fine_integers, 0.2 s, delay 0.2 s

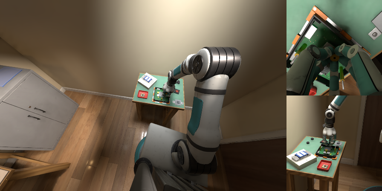R 538 147 53, 0 0 -100, -99 11 0, 15, tips 0 -14 148, 14 -5 147, 10 13 148, -9 13 148, -14 -4 148. Camera 6 209 834, 48 16 -86, 31 -95 0
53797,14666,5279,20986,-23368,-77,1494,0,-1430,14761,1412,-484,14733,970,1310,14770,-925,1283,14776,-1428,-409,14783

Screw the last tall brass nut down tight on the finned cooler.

53749,14651,5229,10101,-29732,-74,24,0,-670,14202,253,-81,13979,89,134,13897,-119,123,13919,-168,-57,13927
